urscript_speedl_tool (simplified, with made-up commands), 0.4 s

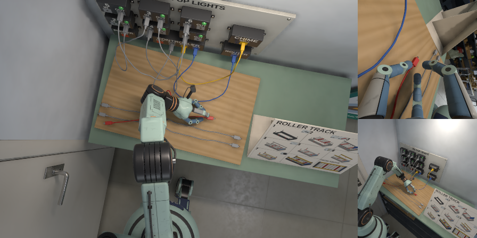R 128 1103 106, 81 55 -21, 5 -41 -91, 26, tips 0 -21 147, 18 11 146, -18 10 147. Base. Camera 2015, 2 100 8, 100 -2 0

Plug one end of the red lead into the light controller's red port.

speedl(in_tool([0.000, 0.004, 0.011, 0.04, 0.02, -0.03]), a=5)
rq_move(207)
set_thumb([0.000, 0.000, 0.000])
set_index([0.000, 0.000, 0.000])
set_middle([0.000, 0.000, 0.000])
set_base([0.000, 0.000, 0.000])
